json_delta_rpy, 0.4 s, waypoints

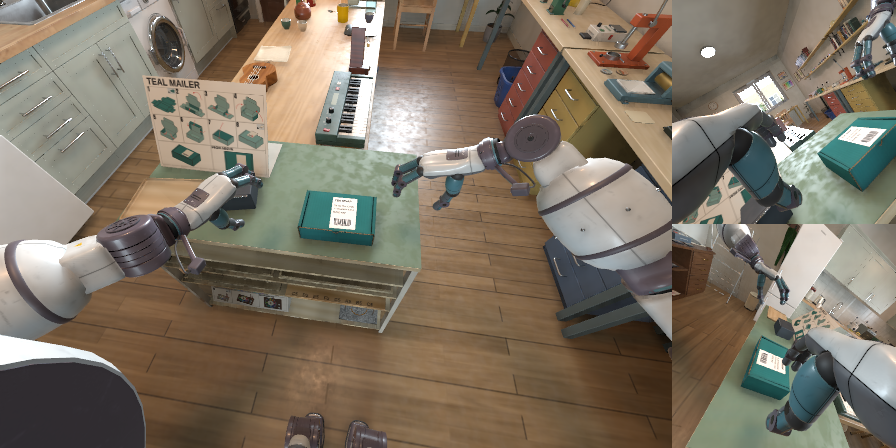R 602 -133 996, 3 21 -98, 16 96 21, 86, tips 21 4 153, 30 111 154, 6 111 154. L 524 288 995, 54 -18 -82, -77 27 -57, 86, tips 21 -5 153, 30 -111 155, 5 -111 154. Base. Head 8 55. Camera 140 10 1504, 57 8 -82, 14 -99 0

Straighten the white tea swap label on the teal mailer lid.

{"done": true}
